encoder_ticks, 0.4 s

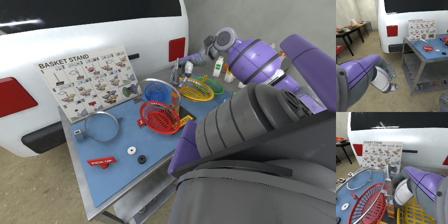R joints 148 136 -94 111 101 -73 17, 267 -525 998, 25 49 -83, 86 -51 -4, 21, tips 14 25 124, 23 61 126, 6 62 125, -10 43 56. L joints 103 116 -89 124 131 -48 -23, 309 333 948, -17 -47 -87, -94 34 0, 15, tips 15 -32 125, 24 -61 125, 7 -62 125, -10 -40 66. Torso joints 392. Base. Head -69 44. Camera 129 -77 1275, 27 -67 -69, -93 -37 0
3731,3596,981,3310,3199,1220,2236,21,14,25,124,23,61,126,6,62,125,-10,43,56,3221,3362,1040,3461,3543,1507,1790,15,15,-32,125,24,-61,125,7,-62,125,-10,-40,66,392,0,0,2048,1268,2544

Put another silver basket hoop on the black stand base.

3731,3596,980,3310,3198,1220,2236,22,14,24,124,23,62,126,6,64,125,-10,43,56,3221,3362,1040,3461,3542,1507,1790,15,15,-31,125,24,-61,126,7,-61,126,-10,-40,66,392,0,0,2048,1269,2544
